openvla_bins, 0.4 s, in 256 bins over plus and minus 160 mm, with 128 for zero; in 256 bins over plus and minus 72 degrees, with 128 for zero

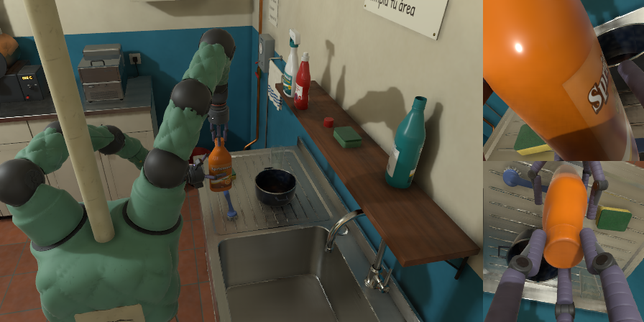R -90 -86 1503, 0 83 55, -87 -27 41, 38. L -90 26 1595, 90 -23 36, 43 49 -76, 102. Camera 1970, 0 -83 -55

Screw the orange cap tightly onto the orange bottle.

158 118 139 128 127 128 51 128 128 128 128 128 128 255
